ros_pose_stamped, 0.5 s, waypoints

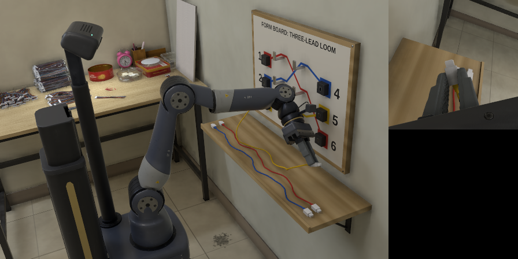R 525 -260 131, 0 -75 -66, -82 -38 43, 15. Base. Camera -173 -1193 844, 30 84 -45, 92 -38 -9
pose: {position: {x: 0.5249, y: -0.2599, z: 0.1313}, orientation: {x: 0.809, y: -0.419, z: 0.190, w: 0.366}}
gripper: {position: 0.0149}
base: {forward: 0.0000, left: 0.0000, turn_left: 0.000}

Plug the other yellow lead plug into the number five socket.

pose: {position: {x: 0.5326, y: -0.2015, z: 0.1842}, orientation: {x: 0.809, y: -0.176, z: 0.190, w: 0.528}}
gripper: {position: 0.0000}
base: {forward: -0.0001, left: 0.0000, turn_left: 0.000}
